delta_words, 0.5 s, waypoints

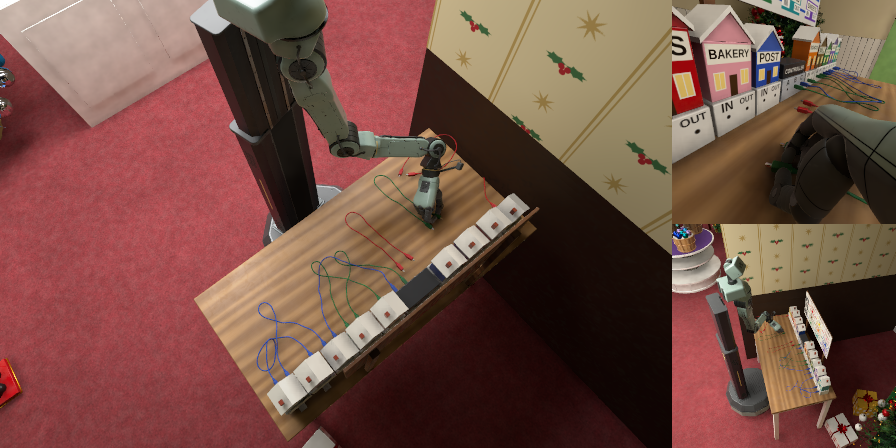R 316 1480 632, 34 87 -36, -58 -11 -81, 0, tips 23 42 128, 25 69 130, 8 52 82, -13 49 74. Base. Camera 1485, -4 92 38, 100 4 0

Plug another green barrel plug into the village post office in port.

R left 17 up 47 near 32 tipaway 5 cw 7 tipright 3 open 1t501511495i502489495m500501495r500502495 B500500500
